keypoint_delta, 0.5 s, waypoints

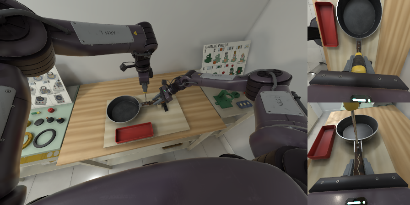R 6 562 426, -75 64 -16, -21 0 98, 29. L -52 415 413, 0 100 1, -14 -1 99, 29. Base. Camera 633, 0 80 60, 100 0 0

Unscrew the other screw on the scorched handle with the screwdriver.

R500500500494501528506501472 L492500498524500467480500537 B500500500
